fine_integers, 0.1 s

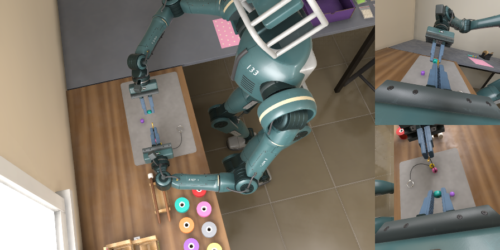R 487 -50 82, 1 63 -78, 100 -1 0, 19. L 486 53 102, -2 -100 -3, -100 2 -1, 3. Base. Camera 442 662 1444, -6 -41 -91, -97 24 -4
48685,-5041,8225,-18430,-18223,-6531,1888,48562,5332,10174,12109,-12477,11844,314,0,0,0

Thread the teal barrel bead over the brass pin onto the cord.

48475,-3588,11237,-19572,-19181,-5138,14,48573,5342,10172,12114,-12478,11845,14,-3,2,-1
